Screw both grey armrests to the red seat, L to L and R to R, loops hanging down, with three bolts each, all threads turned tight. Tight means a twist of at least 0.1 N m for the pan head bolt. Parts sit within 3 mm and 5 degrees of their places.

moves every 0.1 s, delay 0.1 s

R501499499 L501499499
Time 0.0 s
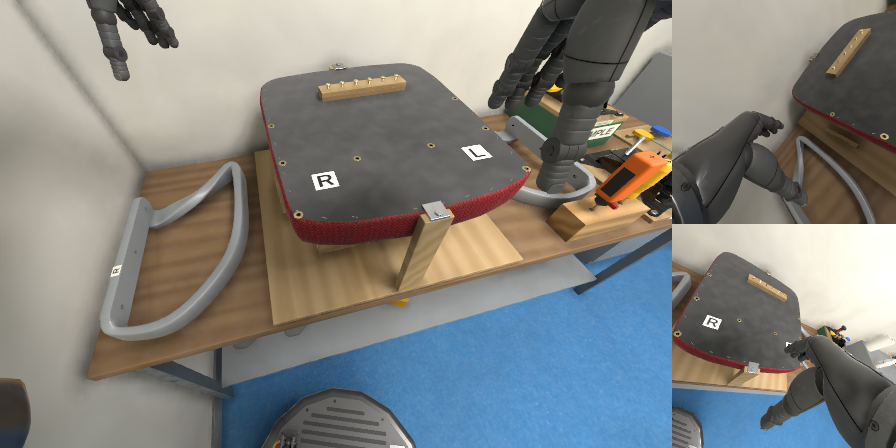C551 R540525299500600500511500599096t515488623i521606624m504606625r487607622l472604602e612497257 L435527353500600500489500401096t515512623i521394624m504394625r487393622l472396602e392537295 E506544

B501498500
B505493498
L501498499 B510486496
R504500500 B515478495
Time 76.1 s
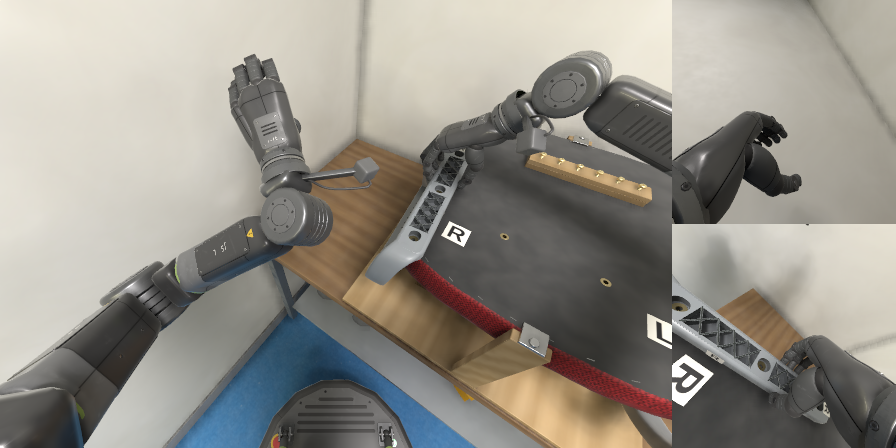C551 R556582349508600504415505552044t515518624i520577625m504577625r488577622l473573609e623544279 L477544355485524596529594481060t515491624i521416625m504416625r487415621l472413609e424597293 E500548

R499503499
R499504499
hold
Ri500482496m501490497r499495499
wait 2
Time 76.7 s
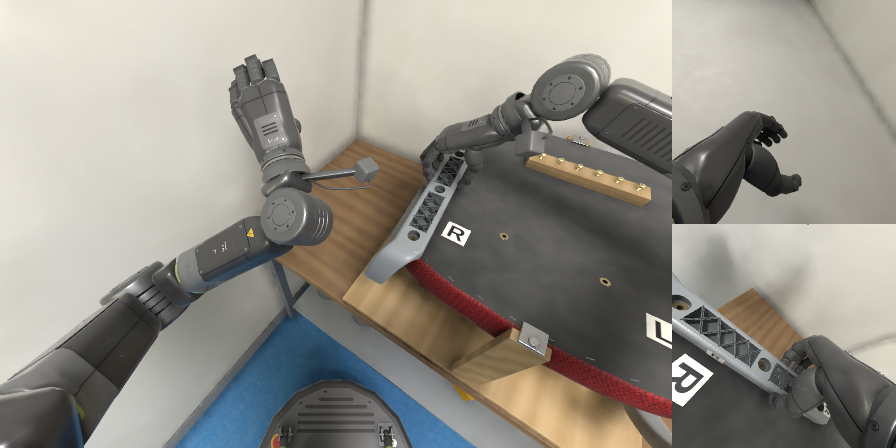C551 R556583350507600505415504552044t515517624i520576625m504577625r487576622l473573609e623544279 L477544355485524596529594481060t515491624i521416625m504416625r487415621l472413609e424597293 E500548

hold
hold
hold
R499499500500500500500
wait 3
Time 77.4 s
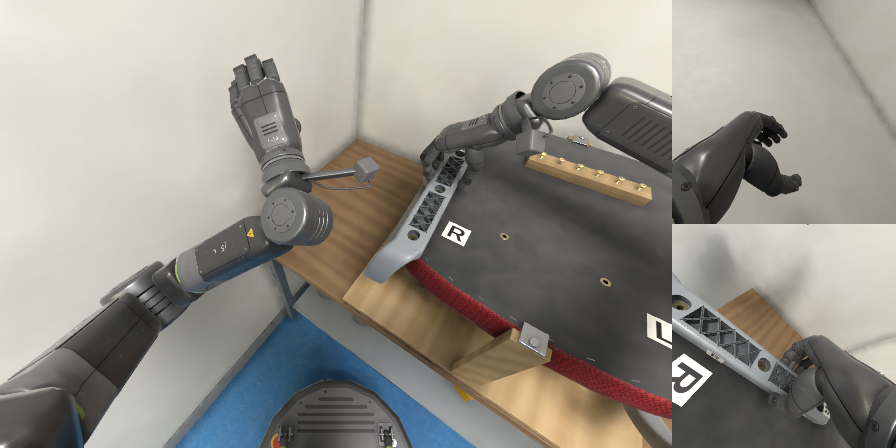C551 R556582350507600504415504552044t515517624i520576625m504576625r487576622l473573609e623544279 L477544355485524596529594481060t515491624i521416625m504416625r487415621l472413609e424597293 E500548

Rt501530492i500484497m501491498r500496500
R499501498t500514498i500493499m500496499r500498500
R499503498t500499500i500501500m500501500r500501500
R499503498500500499500t500499500l500501500
Rt500499500i500502500m500502500r500502500l500502500
Rt500499500i500502500m500502500r500503500l500504500
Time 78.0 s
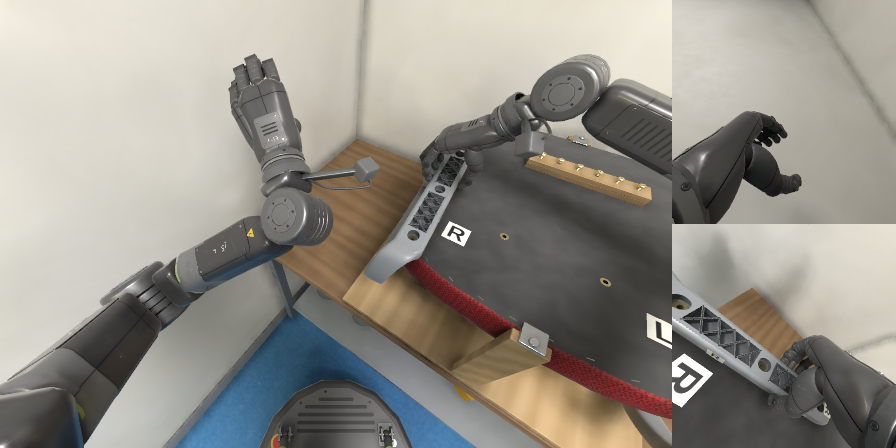C551 R556583350508600505415504552048t515515624i521578625m504578625r487577622l473573609e623544279 L477544355485524596529594481060t515491624i521416625m504416625r487415621l472413609e424597293 E500548

Rt500497500i500504500m500504500r500504500l500505500
Rt500495500i500504500m500504500r500504500l500509500
Rt500497500i500502500m500502500r501502500l500507500
Rt500499500
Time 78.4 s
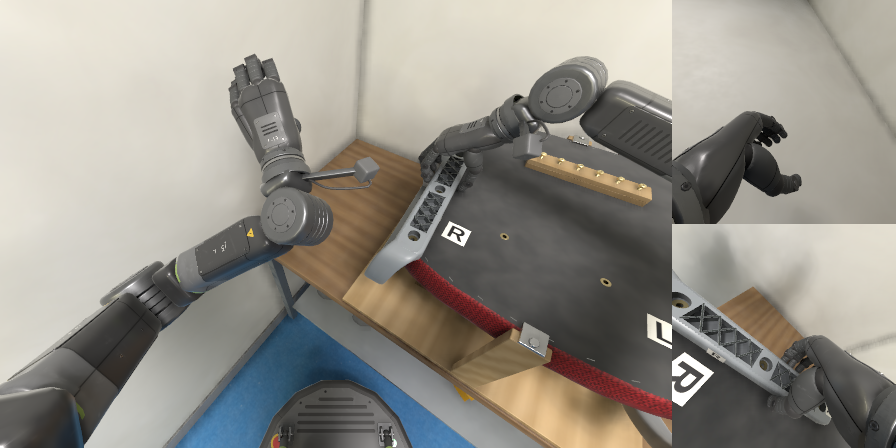C551 R556584349508600504415505552054t515512624i521581625m504581625r487581622l473579610e623544279 L477544355485524596529594481060t515491624i521416625m504416625r487415621l472413609e424597293 E500548

Rt500501500i500499500
hold
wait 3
R499494499
R499488499
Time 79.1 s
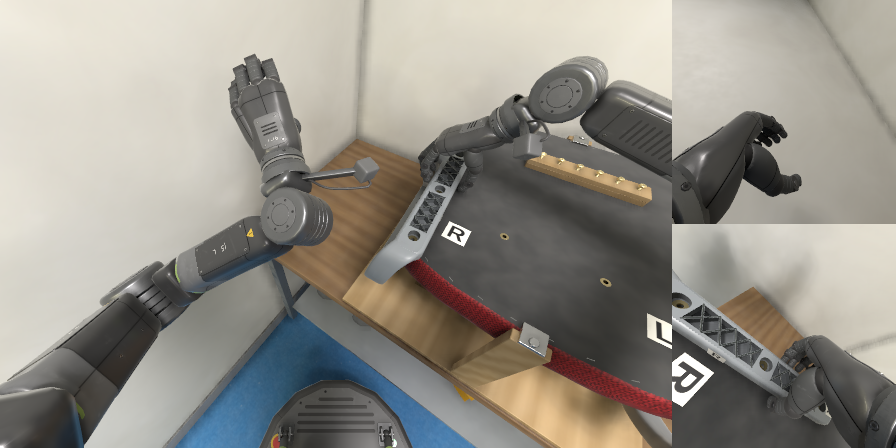C551 R556583349508600504415505552055t515512624i521581625m504582625r488582622l473583610e623544279 L477544355485524596529594481060t515491624i521416625m504416625r487415621l472413609e424597293 E500548

R500480499
R500474499
R509472500499504500500
R522474502499508501500
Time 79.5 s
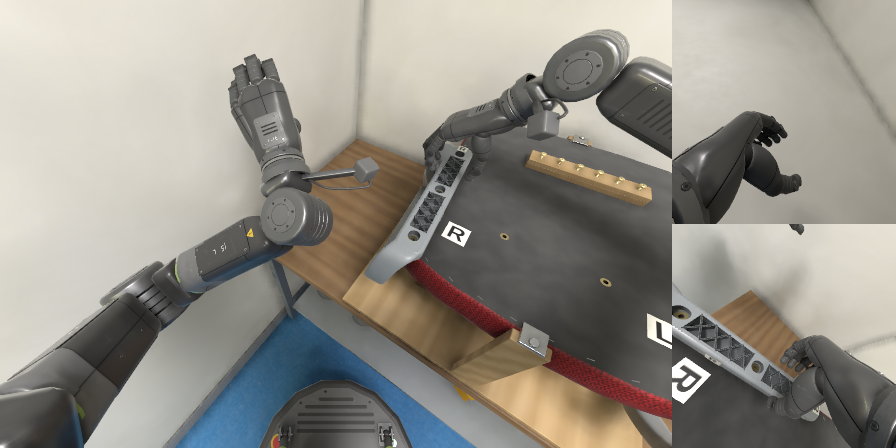C551 R556575349508600504415505553055t515512624i521581625m504582625r488582622l473583610e623542279 L477544355485524596529594481060t515491624i521416625m504416625r487415621l472413609e424597293 E500548

R537481504500513502500
R547490505500516502500
R553495506500518502500e514499476
R553497506499518502500e512498478
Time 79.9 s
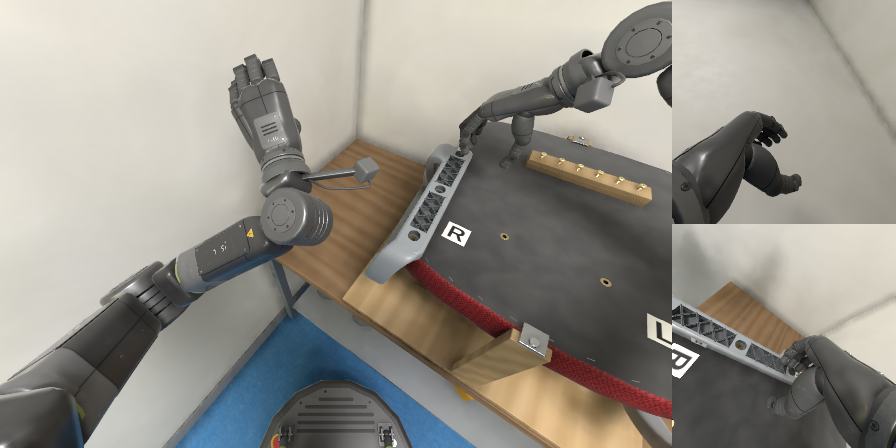C551 R573569352506600502427503568055t515512624i521581625m504582625r488582622l473583610e626541273 L477544355485524596529594481060t515491624i521416625m504416625r487415621l472413609e424597293 E500548

R552496506499518502500
R551496506500518502500
R553496506500519502500
R552497505500518502500
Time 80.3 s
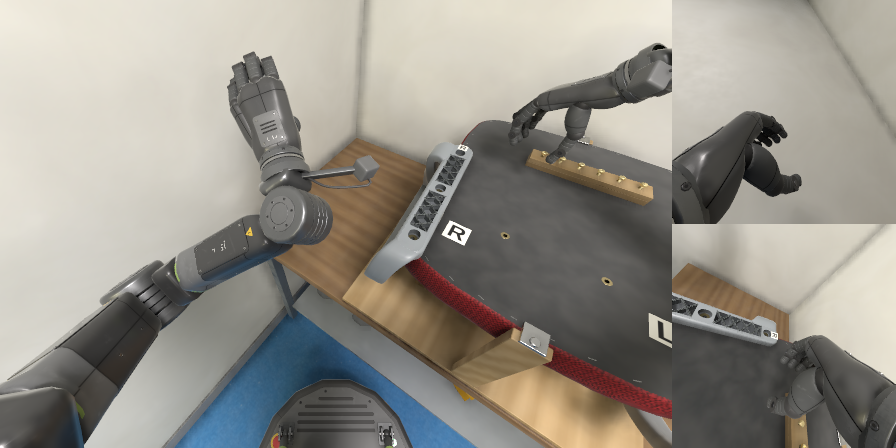C551 R596567354502600500448501585055t515512624i521581625m504582625r488582622l473583610e631540265 L477543355485524596529594481060t515491624i521416625m504416625r487415621l472413609e424597293 E500548

R545497504500515501500
R533497503500511501500
R518497502500507500500
R506498500
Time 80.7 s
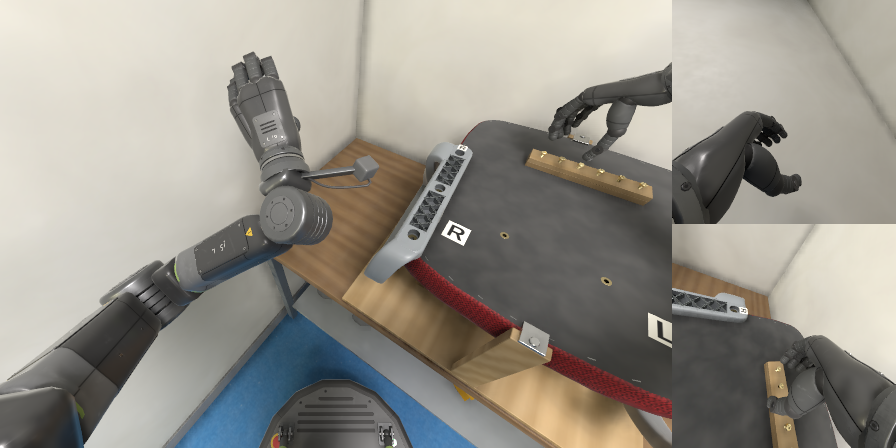C551 R613567356500600499466500594055t515512624i521581625m504582625r488582622l473583610e632541261 L477543355485524596529594481060t515491624i521416625m504416625r487415621l472413609e424596293 E500548

hold
R498498499500500500500
hold
hold
R499495499e500498500 L499495499e509507492
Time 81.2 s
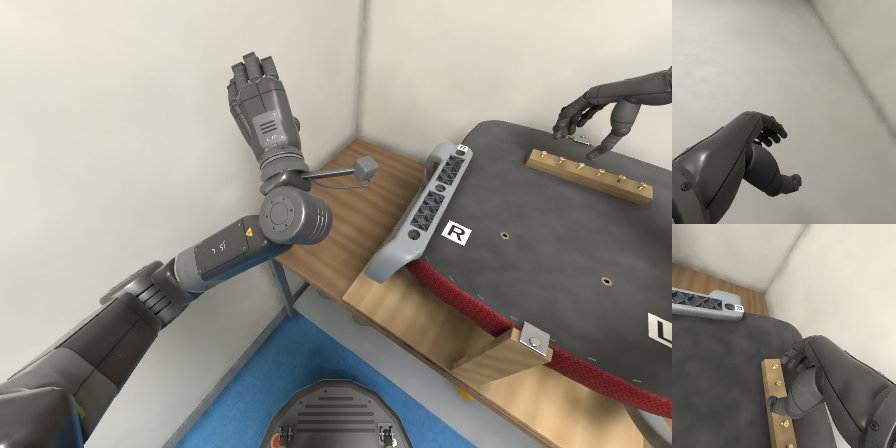C551 R614567356500600499467501595055t515512624i521581625m504582625r488582622l473583610e632541261 L477543355485524596529594481060t515491624i521416625m504416625r487415621l472413609e424597293 E500548

R499487498e499497502 L499487498e523514480
R499478498e497495504 L500479497e532513472
R499474498e496492505 L499474497e536506471
R499471499e495490507 L499472499e537500474
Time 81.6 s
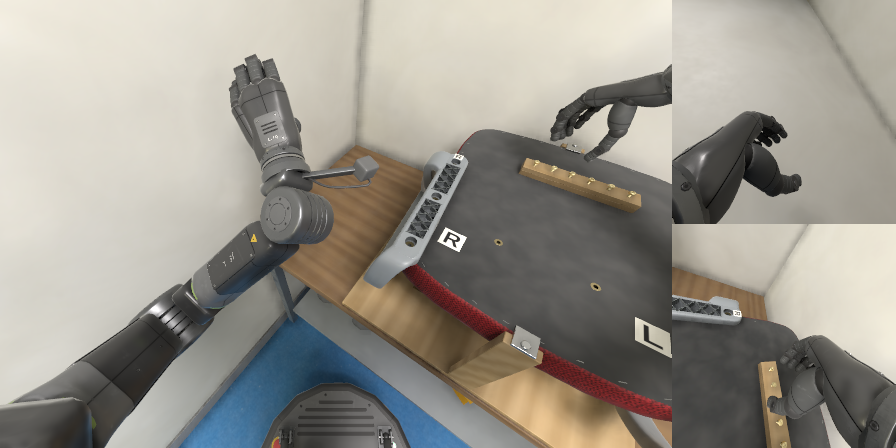C550 R614566358500600499467500595055t515512624i521581625m504582625r488582622l473583610e631546264 L477543357485524596529594481060t515491624i521416625m504416625r487415621l472413609e432606288 E500548

R499475499e496489505 L499476500e529495478
R498478500e496489504 L498479500e525491480
R498480500e496489504 L498480500e525489480
R499481500e496490504 L499481500e528489478
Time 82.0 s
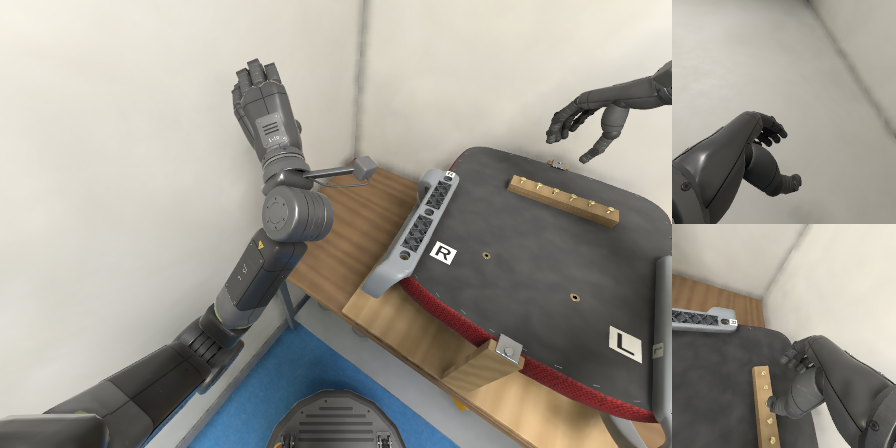C549 R613566361500600499467500595055t515512624i521581625m504582625r488582622l473583610e629551269 L477543359485524596529594481060t515491624i521416625m504416625r487415621l472413609e445614281 E500548

R499485500e496492503 L499485499e528490475
R499492499e496500503 L499493499e527496477
Re498504503 Le518500486
hold
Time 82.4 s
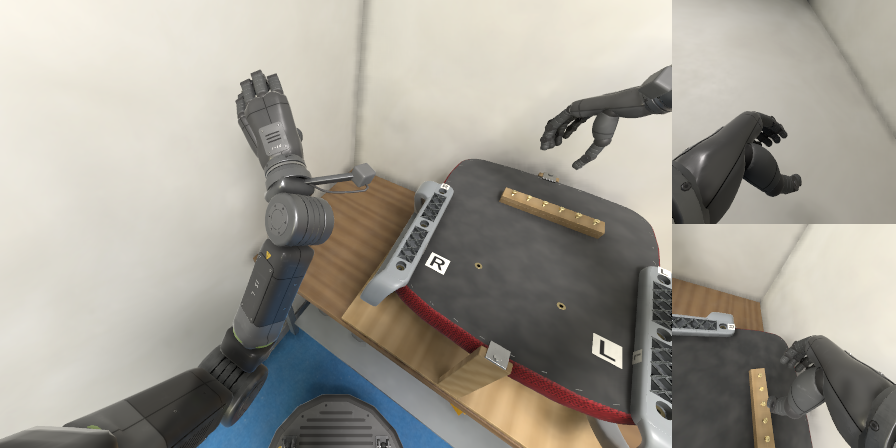C548 R614569362500600499467501595055t515512624i521581625m504582625r488582622l473583610e628555272 L477546361485524596529594481060t515491624i521416625m504416625r487415621l472413609e456618273 E500548

hold
hold
hold
B497493500
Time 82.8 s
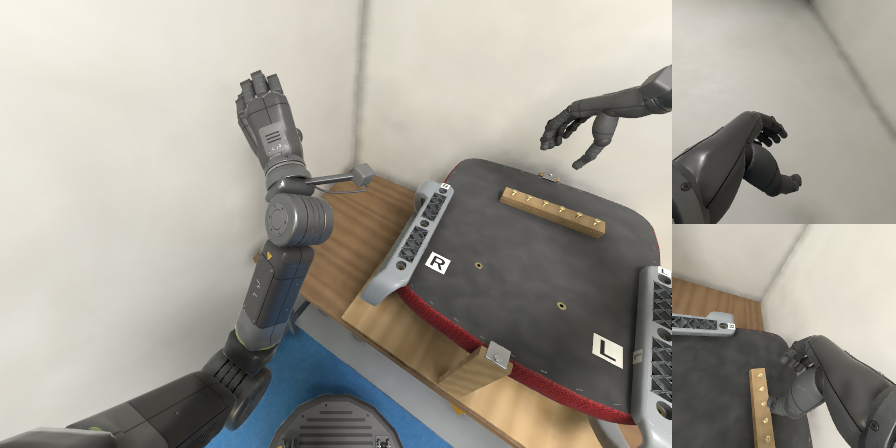C548 R613569362500600499467501595055t515512624i521581625m504582625r488582622l473583610e627556272 L477545361485524596529594481060t515491624i521416625m504416625r487415621l472413609e458618271 E500548

B491483500
B488476499
B489478499
L502498497500500500500 B494488499
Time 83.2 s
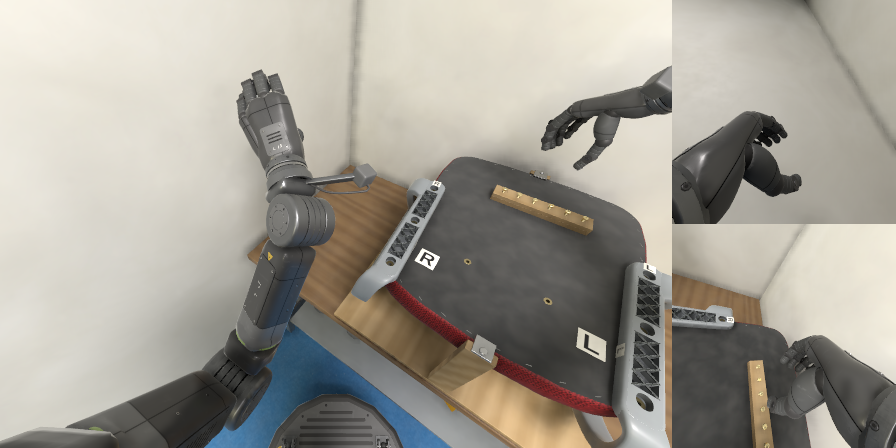C548 R614568362500600499467501595055t515512624i521581625m504582625r488582622l473583610e627556273 L478545360485524596529594481060t515491624i521416625m504416625r487415621l472413609e457618272 E500548

L495500502
hold
hold
hold
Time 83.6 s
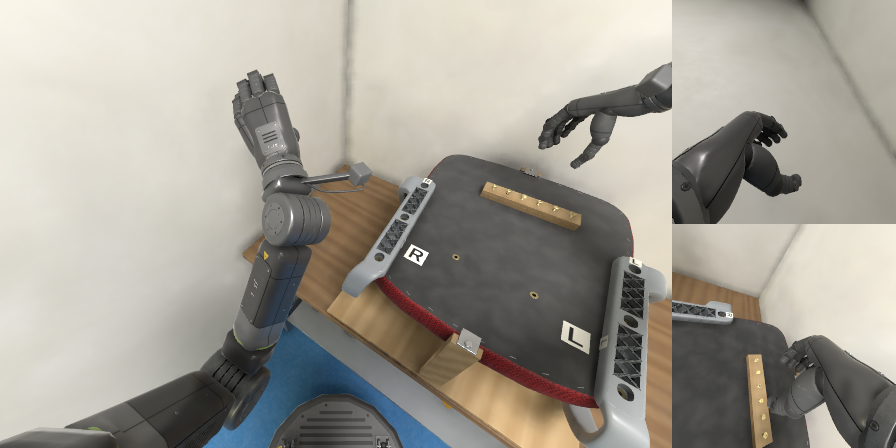C548 R612568362500600499467501594055t515512624i521581625m504582625r488582622l473583610e628556273 L476545361485524596530594481060t515491624i521416625m504416625r487415621l472413609e458618271 E500548

hold
hold
hold
hold
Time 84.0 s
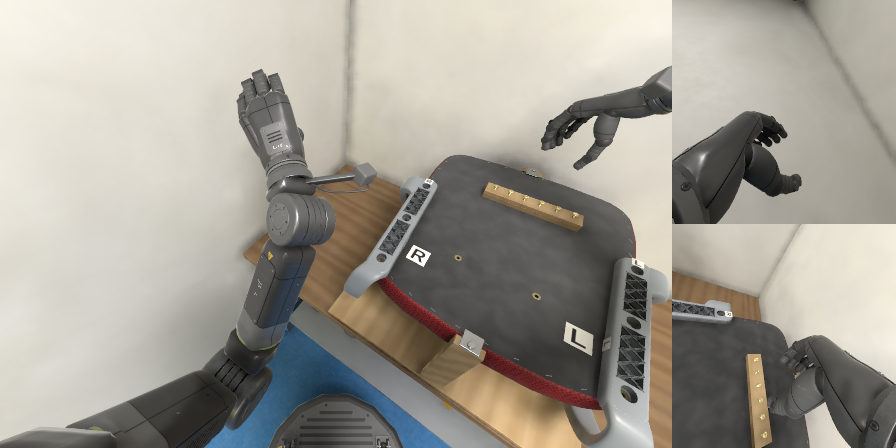C548 R614569362500600499467501595055t515512624i521581625m504582625r488582622l473583610e627556272 L477545361485524596529594481060t515491624i521416625m504416625r487415621l472413609e458618272 E500548

hold
hold
E493500
E471501
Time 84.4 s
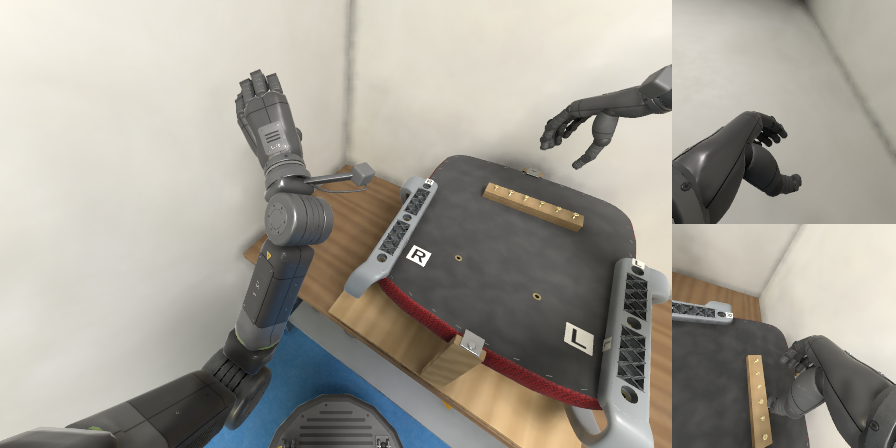C548 R613568362500600499467501594055t515512624i521581625m504582625r488582622l473583610e628556273 L477545361485524596529594481060t515491624i521416625m504416625r487415621l472413609e458618271 E500548

E439502
E407504
E385505
E380506
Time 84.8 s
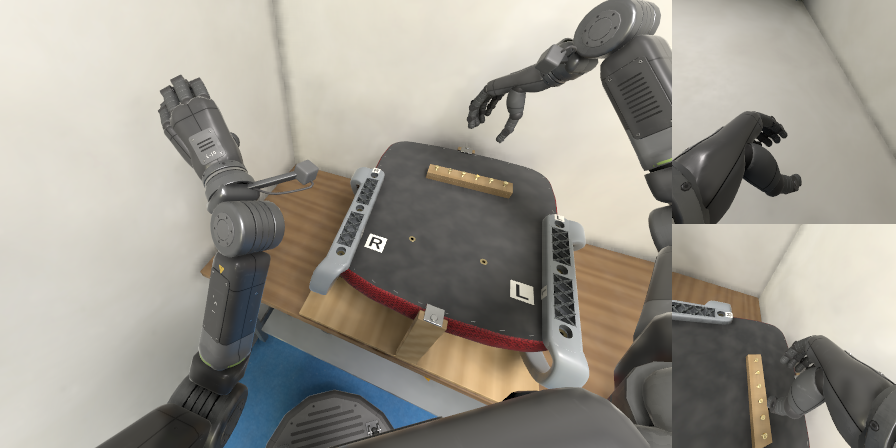C549 R574568388500600499443501582055t515512624i521581625m504582625r488582622l473583610e611555305 L443545350460524588533594490060t515491624i521416625m504416625r487415621l472413609e448618259 E484549

E392505
E421504
hold
hold
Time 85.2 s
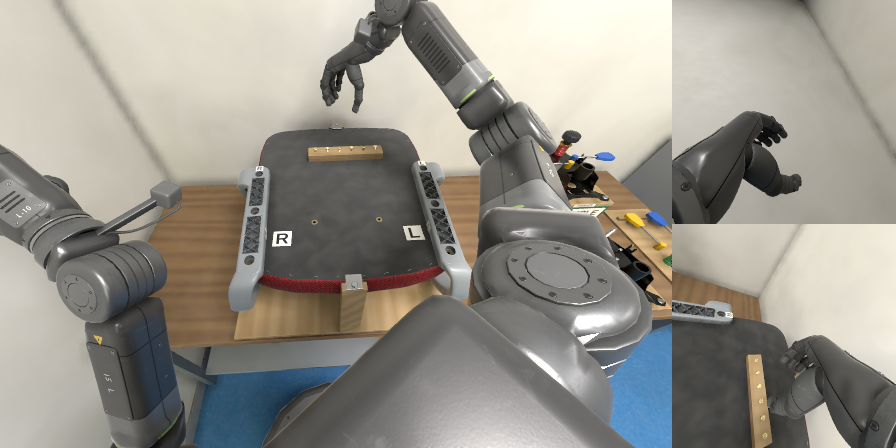C550 R500568404500600499414501550055t515512624i521581625m504582625r488582622l473583610e569555345 L397545314426524563535594505060t515491624i521416625m504416625r487415621l472413609e441617234 E459550

hold
hold
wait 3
Ri500501500m500499500
Rt500495501i499506501m500489496r500495499
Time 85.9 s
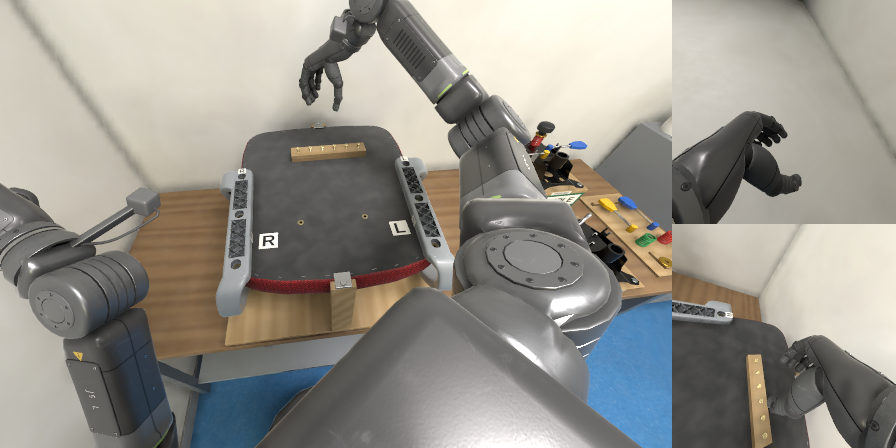C550 R493568404500600499412501547055t515512624i521581625m504582625r488582622l473583610e564555348 L394545310424524560534594506060t515491624i521416625m504416625r487415621l472413609e441617232 E457550

Rt500487501i497514501m501472482r500480490l502485499
Rt500480499i495520499m502465463r502461469l505465487
Rt500481498m502475457r502464453l506458465
Ri497510498m501490472r502481456l503473455
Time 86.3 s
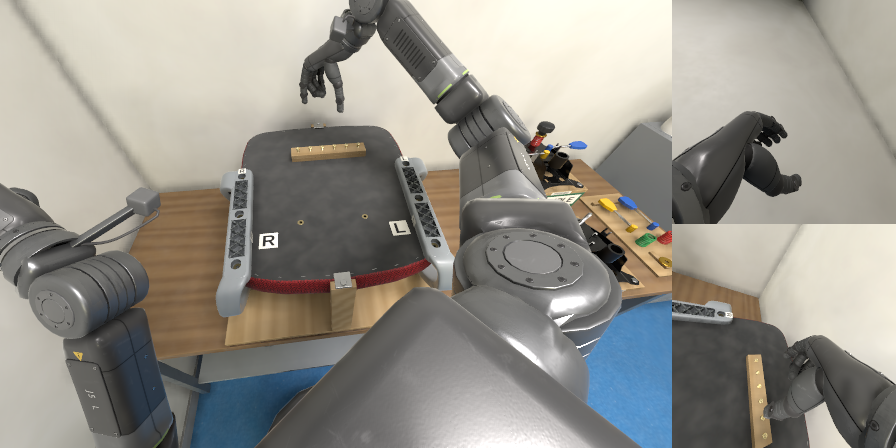C550 R493568404500600499412501547062t515496625i517599626m505549598r488550602l476557604e564555348 L394545310424524560534594506060t515491624i521416625m504416625r487415621l472413609e441617232 E457550

Ri499505499m501497488r501496474l502490464
Rm500499494l500499483
Rl501500495
R503501500t500509501i500496501r500500499l500500498 L498502495e495502495
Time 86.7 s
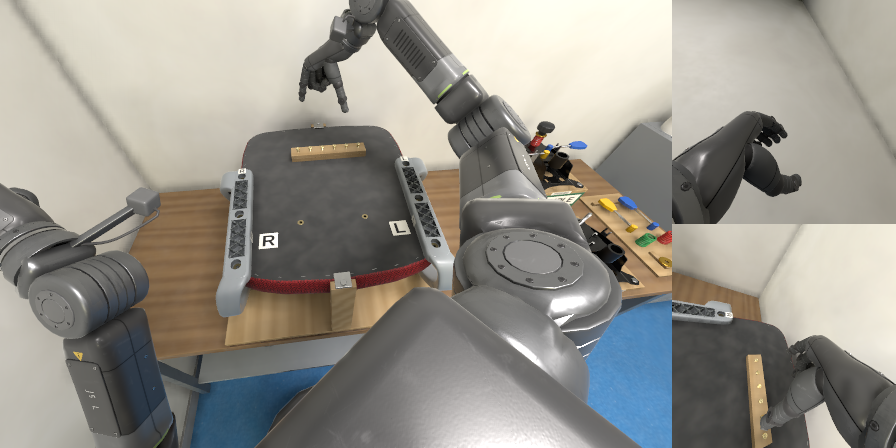C550 R493568404500600499412501547072t515488623i515605624m506543576r490540567l479539561e564555348 L394545310424524560534594506060t515491624i521416625m504416625r487415621l472413609e441617232 E457550

R508507502t500515502i500490502 L494509486500502500500e484505481
R514514503t500515499i500485500 L489517477500503499500e472508464
R519519504t500512494i500486495 L485524468499505499500e474510451
R522522506t500511487i500488490 L483528464499505499500e483511443
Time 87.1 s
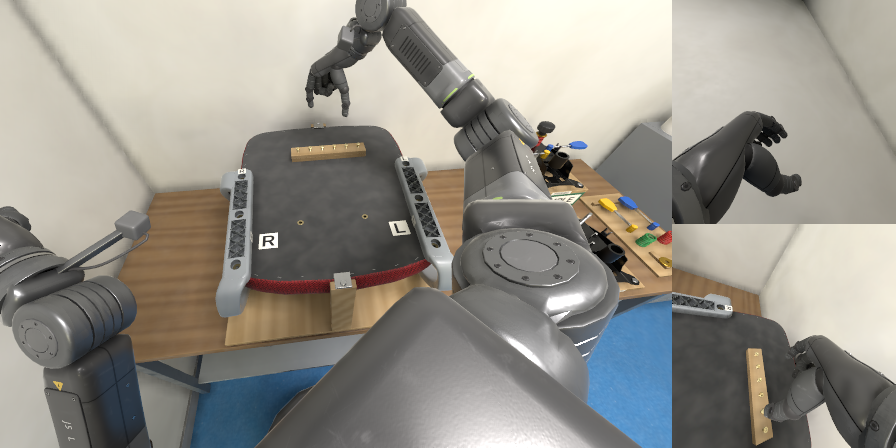C550 R497572406500600499412501547050t515503624i515592625m506543574r490540566l478539560e567556347 L391550304426525562535594505060t515491624i521416625m504416625r487415621l472413609e434619224 E457550

R523522507t501511484i501488483 L484529463499505499500e491509440
R524523508t501509488i501489488 L484528464499505500500e494505438
R523524508t501511493i501490492 L483529464499505500500e497501437
R523524508t501510497i501490498 L482529464500505499500
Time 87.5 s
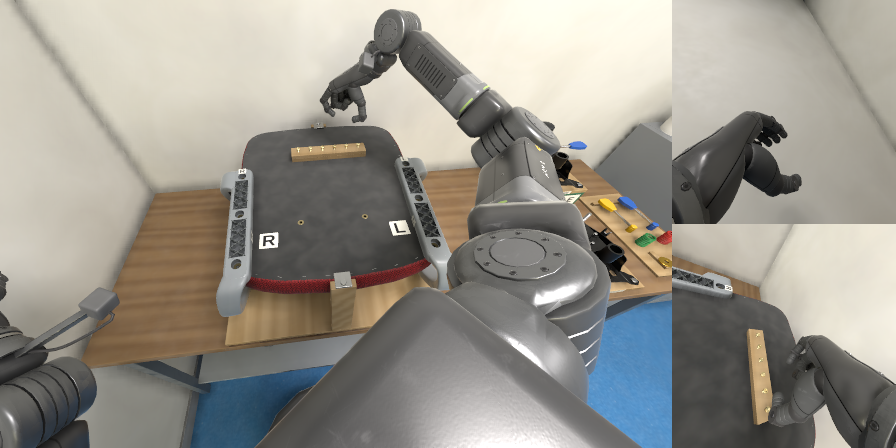C550 R507583409500600499412501547029t516516608i516576608m506543574r490540566l478539560e574557344 L384563290431526568536593500060t515491624i521416625m504416625r487415621l472413609e429623199 E457550

R523523507501500500500t501512499i501489500 L482530464500505499500
R519523506i501490500 L482530464499505499500
R512521504i501495500 L482529464499505499500
R506518502t500503500i500497500 L483526467499505499500e517490458
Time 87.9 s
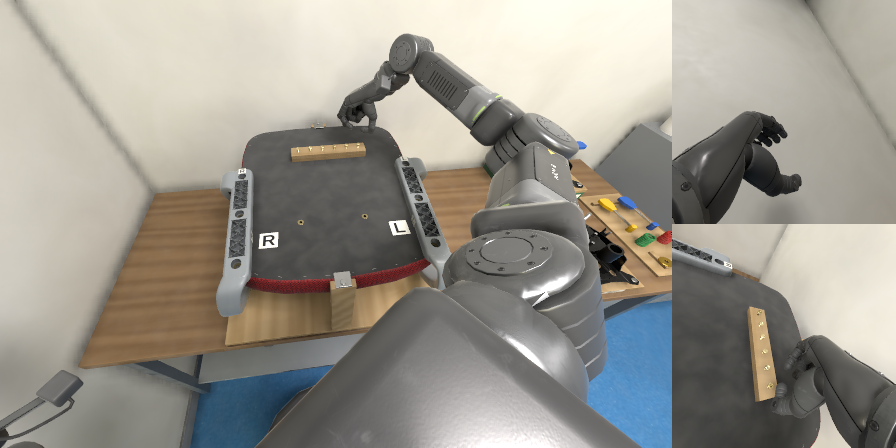C550 R516593413500600500412500547010t517529606i518564608m506543574r490540566l478539560e580558341 L377575275437528573537593496060t515491624i521416625m504416625r487415621l472413609e431621173 E457550

R502512500500500500500t499495499i500498499 L487521475e517493472
R499507500t500501498i501492497m500500498r500501498l501501498 L491514484500502500500e514497486
R498503500t500501500i500499500m500500501r500501500l501500500 L495506493500501500500e508500496
R499501500t501503501m500500501
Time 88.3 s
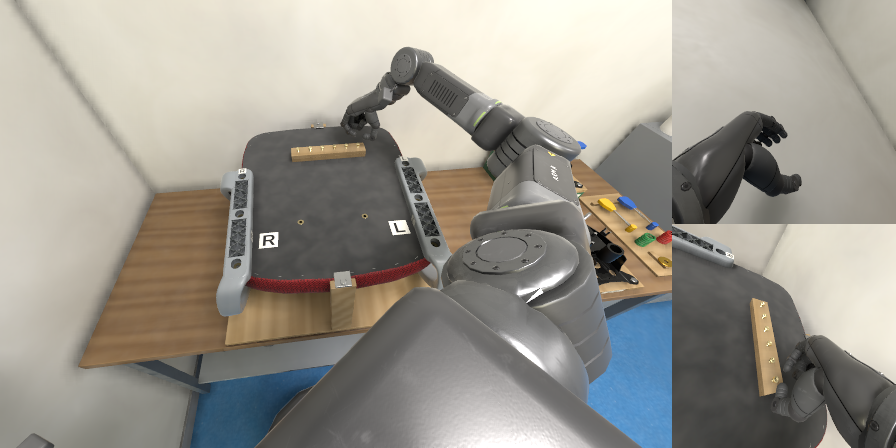C550 R517598413500600500412500547008t517529605i518560606m506543573r490540565l479539559e581559340 L373583266441528576537593494060t515491624i521416625m504416625r487415621l472413609e438617160 E457550

Ri500502501r500500501l500500501
Rt501501500i500501500
Rt500501500
hold
R498501500 L498501500
hold
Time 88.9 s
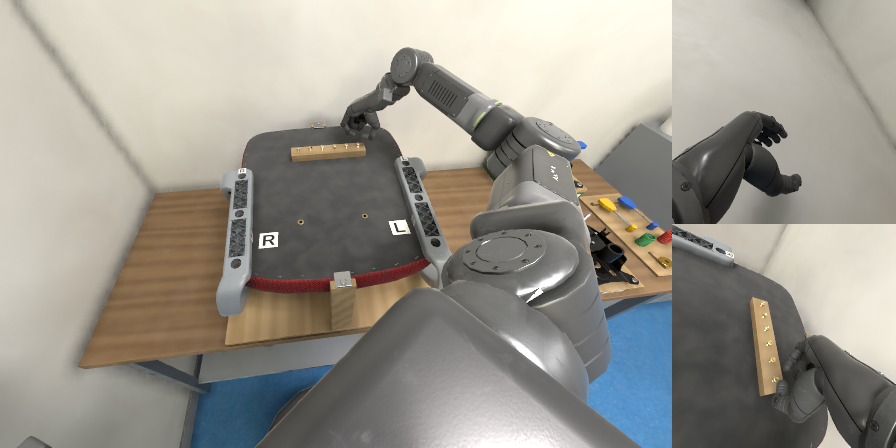C550 R517598413500600500412500547006t518531606i518562607m506543574r490541566l479539560e581559340 L373583266441529575537593494060t515491624i521416625m504416625r487415621l472413609e439618160 E457550

R498501500
hold
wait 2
R499500499
R499501499
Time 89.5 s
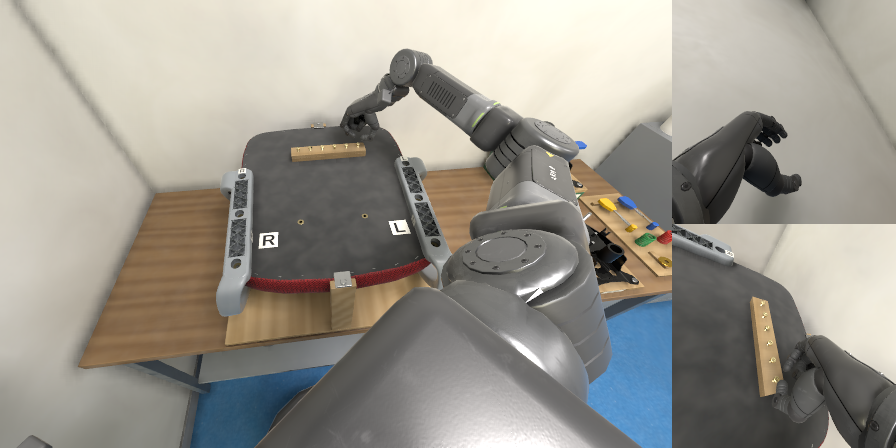C550 R517599413500600500412500547006t518532606i518562607m506543574r490541566l479539560e580559340 L372583266441529575537593494060t515491624i521416625m504416625r487415621l472413609e439618160 E457550

R499503500
R499504500
R499505499
R499504499
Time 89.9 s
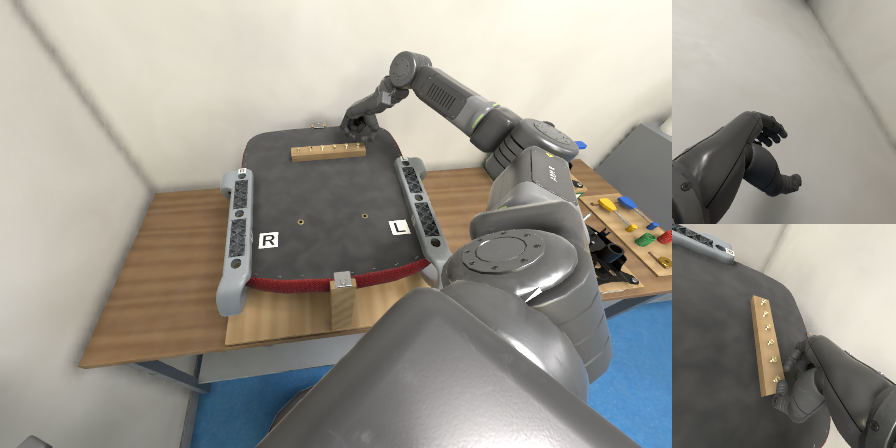C550 R517600413500600500412500547006t518532606i518562607m506543574r490541566l479539560e580560340 L372583266441529575537593494060t515491624i521416625m504416625r487415621l472413609e439618160 E457550

R499504499
R499504499
R499505499
R499505500
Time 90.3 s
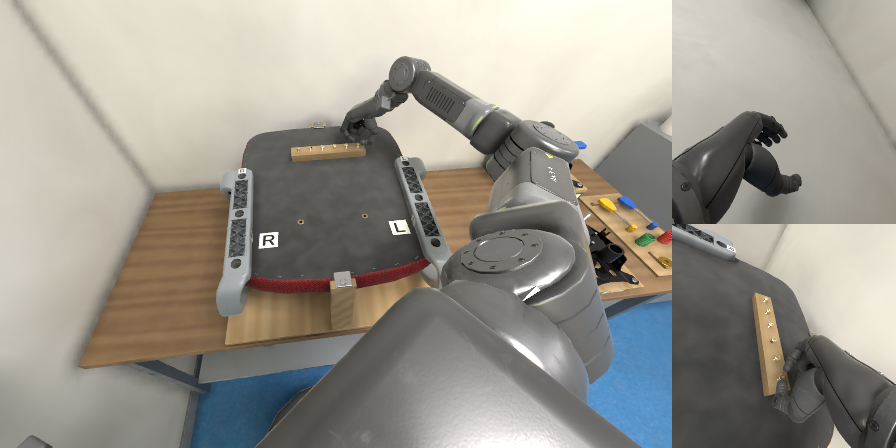C550 R517602413500600500412500547006t518532606i518562607m506543574r490541566l479539560e581560340 L372583266441529575537593494060t515491624i521416625m504416625r487415621l472413609e439618160 E457550

R499505500
R499504500
R499504500
R499503499
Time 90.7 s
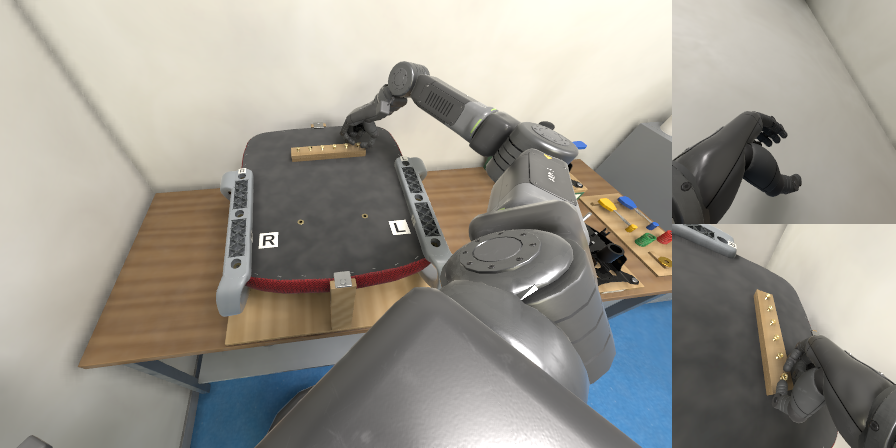C550 R517605413500600500412500547006t518532606i518562607m506543574r490541566l479539560e581561340 L372583266441529575537593494060t515491624i521416625m504416625r487415621l472413609e439618160 E457550

R499502499
R499499500
Ri499501501
hold
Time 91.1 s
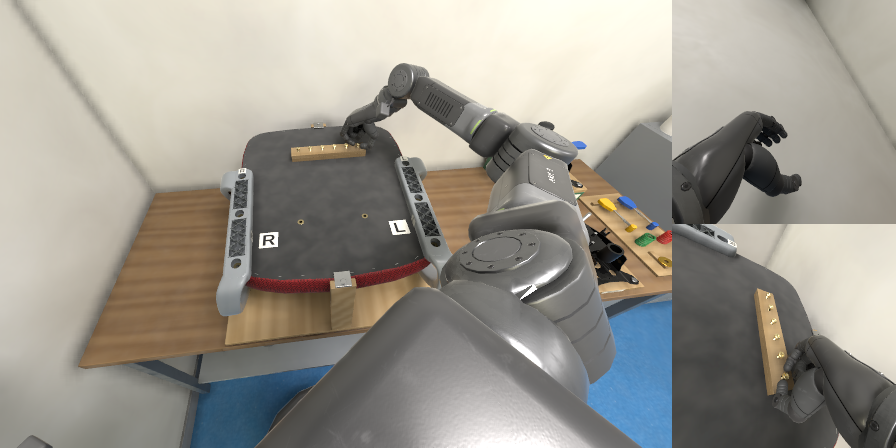C550 R517605413500600500412500547006t517532606i518562607m506543574r490541566l479539560e581561340 L373583266441529575537593494060t515491624i521416625m504416625r487415621l472413609e439618160 E457550

R499499499
hold
hold
R499496499
R499493499
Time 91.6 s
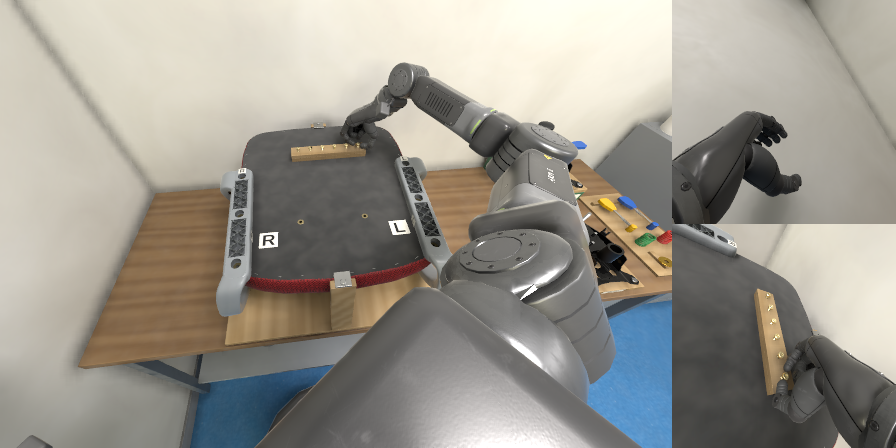C550 R517605413500600500412500547006t517532606i518562608m506543574r490541566l479539560e581561340 L372583266441529575537593494060t515491624i521416625m504416625r487415621l472413609e439618160 E457550

R499493500
hold
Ri500499500
hold
Rt500503500i500497500
Rt500505500i501495500
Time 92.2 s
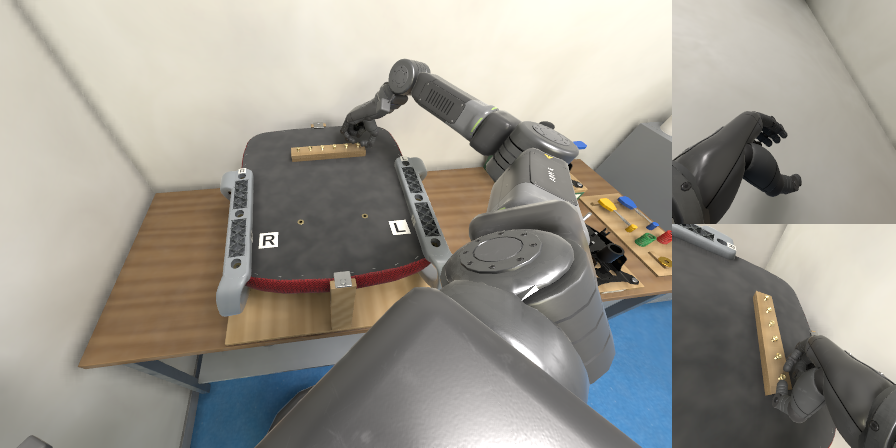C550 R517603413500600500412500547006t517532606i518562608m506543574r490541566l479539560e581561340 L372583266441529575537593494060t515491624i521416625m504416625r487415621l472413609e439618160 E457550

Ri501495500
Ri501495500
Rt500499500i500495500
Rt500499499i500498499m500500499l500500499
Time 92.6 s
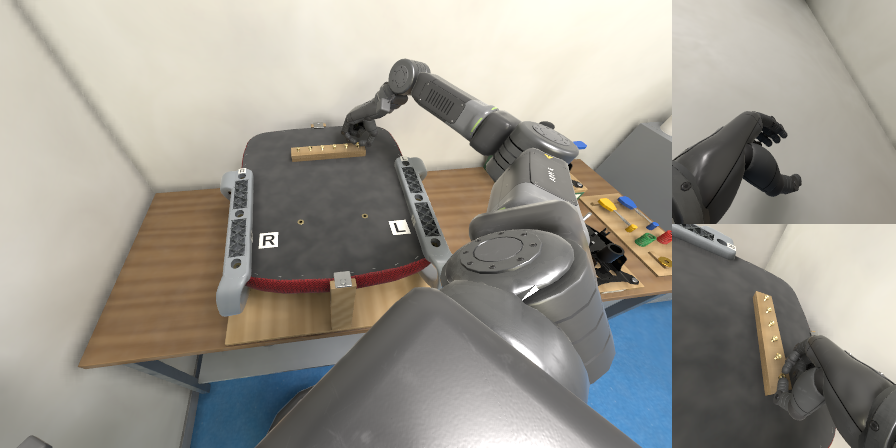C550 R517603413500600500412500547000t517536607i519557609m506543574r490541566l479539560e581561340 L372583266441529575537593494060t515491624i521416625m504416625r487415621l472413609e439618160 E457550

Rt501502497i501497497m500500497r500500497l500500497
hold
Rt500505499i500496499m500500497r500500497
Rt500504499i500496499m500500497r500500497l501501498
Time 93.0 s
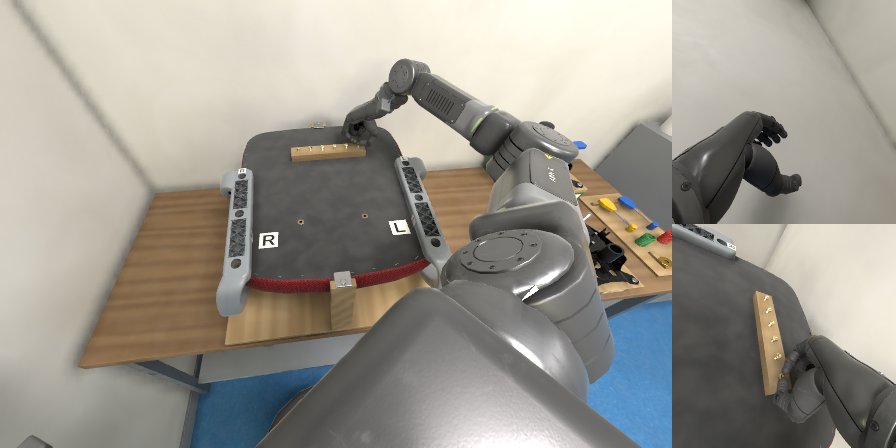C550 R517603413500600500412500547000t518535605i519556607m506543572r490541563l478539557e581561340 L373583266441529575537593494060t515491624i521416625m504416625r487415621l472413609e439618160 E457550

Rm500500497l501501498
Rm500500497r500500497l501501498
Rm500500497r500500497l500500498
R499499500
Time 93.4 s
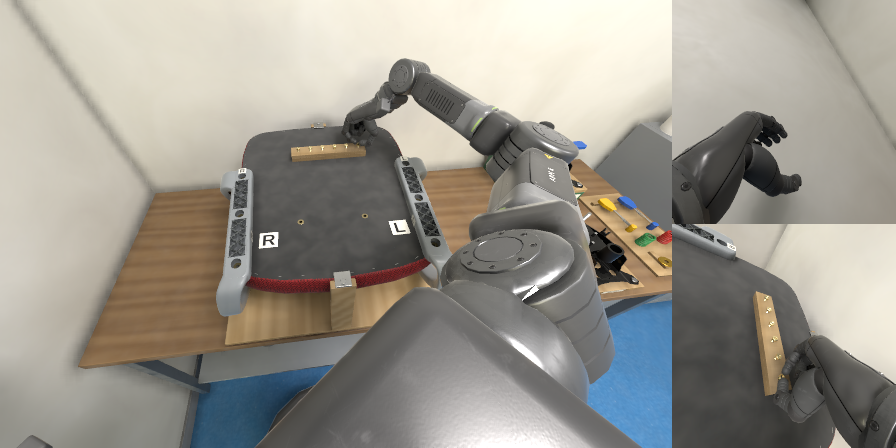C550 R517603413500600500412500547000t518535606i519556608m506543568r490541560l479540555e581561340 L373583266441529575537593494060t515491624i521416625m504416625r487415621l472413609e439618160 E457550

R499496499m500500497r500501498l500500498
R499492499
R499484500
R500480499m500501499r499501499l500501499
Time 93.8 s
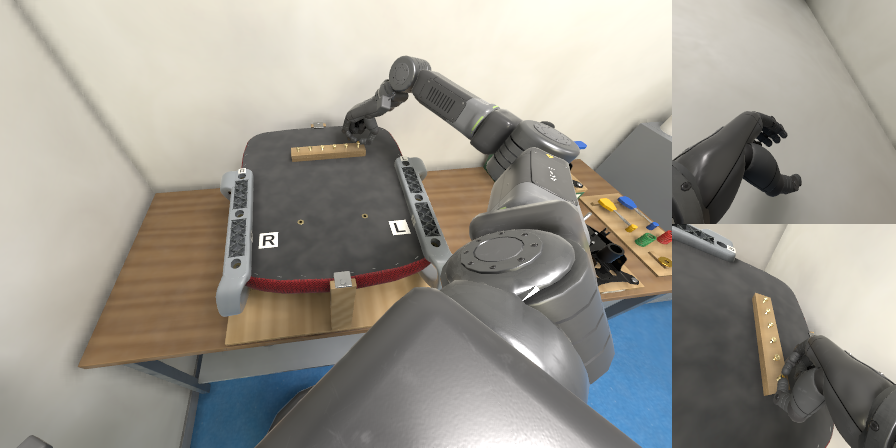C550 R517601413500600500412500547000t518535606i519556608m506543565r490541558l479540553e581560340 L373583266441529575537593494060t515491624i521416625m504416625r487415621l472413609e439618160 E457550

R509481493
R520484486500499500500
R529489481500494500500
R532494479500488500500
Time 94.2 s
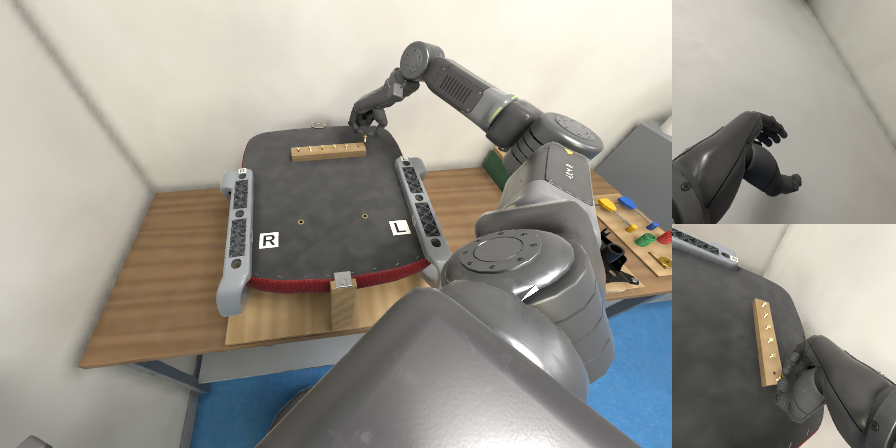C550 R523594410500600500411500546000t518535606i519556608m506544564r490542557l478541552e585556338 L373583266441529575537593494060t515491624i521416625m504416625r487415621l472413609e439618160 E457550

R531497480500483500500
R528498482499480500500
R526499483499480500500
R526501483499480500500
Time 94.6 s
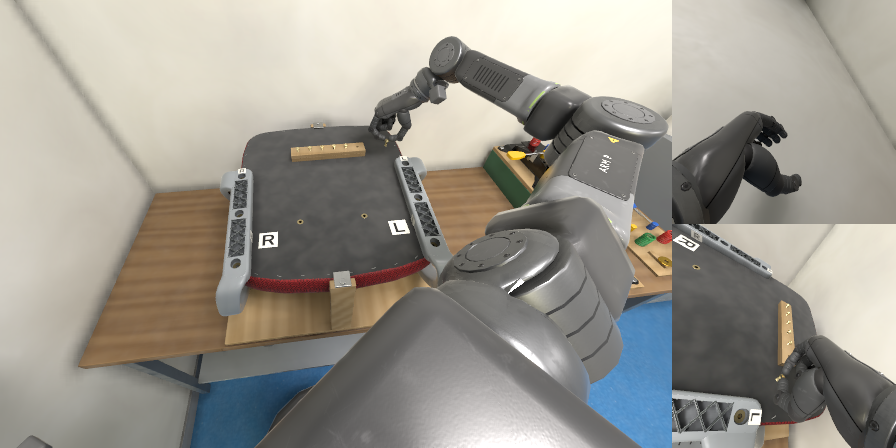C550 R535593402500600500402500522000t518535606i519556608m506544564r490542557l478541552e594547331 L372583266441528576537593494060t515491624i521416625m504416625r487415621l472413609e439618160 E457550

R525503483500481500500
R523506485500484499500
R517508489500490499500
R508509494
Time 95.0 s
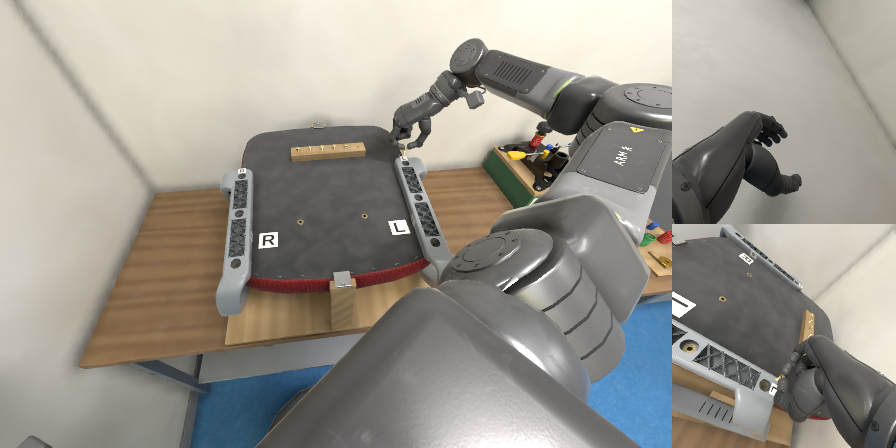C550 R546595395500600501400500497000t518535606i519556608m506544564r490542557l478541552e597541328 L372583266441528576537593494060t515491624i521416625m504416625r487415621l472413609e439618160 E457550

R502506497
hold
hold
R499499500
hold
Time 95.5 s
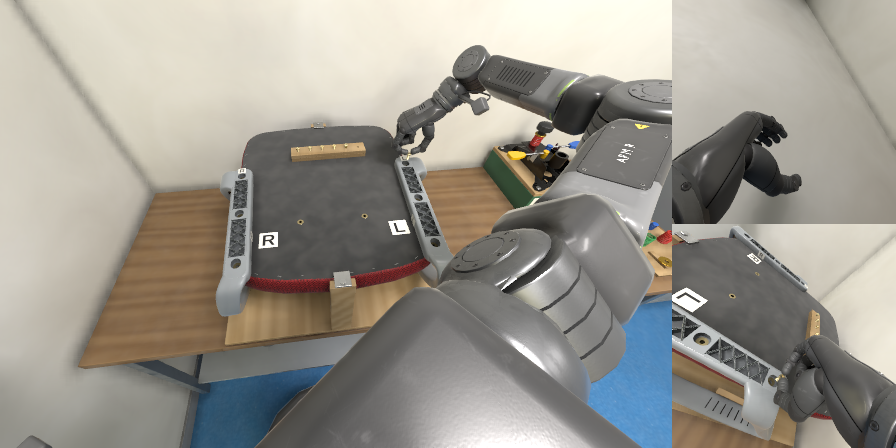C550 R548597394500600500400500496000t518535606i519556608m506544564r490542557l478541552e597539327 L372583266441529575537593494060t515491624i521416625m504416625r487415621l472413609e439618160 E457550

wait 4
R497500501
hold
hold
hold
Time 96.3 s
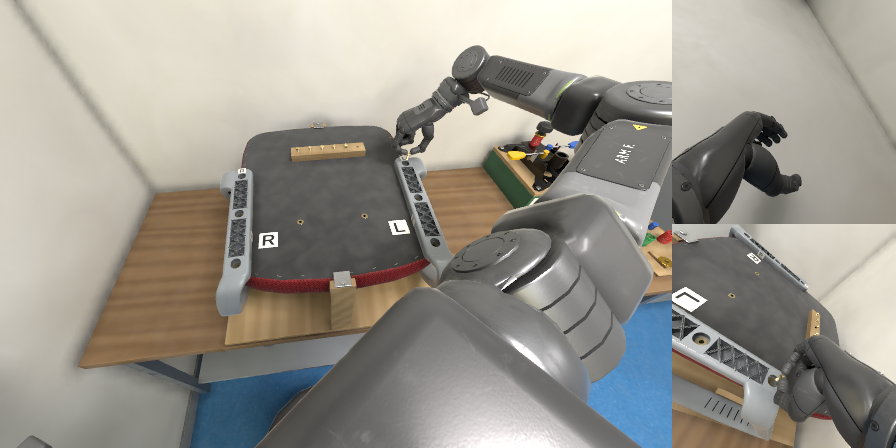C550 R548597394500600500400500496000t518535606i519556608m506544564r490542557l478541552e597540327 L372583266441528575537593494060t515491624i521416625m504416625r487415621l472413609e439618160 E457550

R498504500
R498509500
R498510500
R498508500
